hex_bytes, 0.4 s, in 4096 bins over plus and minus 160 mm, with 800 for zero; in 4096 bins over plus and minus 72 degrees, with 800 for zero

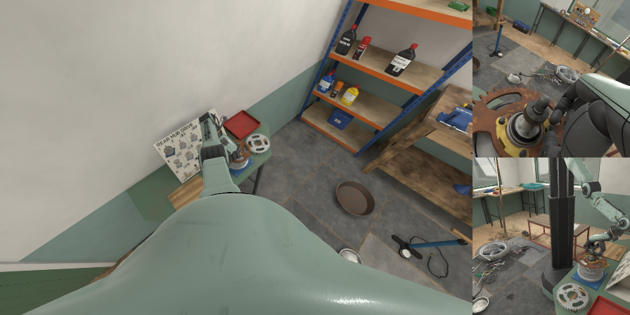R -18 833 537, 16 99 3, 65 -8 -76, 4, tips 22 39 129, 24 73 131, 8 52 90, -13 49 80. Base. Head -3 58. Camera 973, 0 85 53, 100 0 0

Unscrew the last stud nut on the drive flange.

8008008008038027ECFEF80183E8008007C4801800800800800800800800800800800800
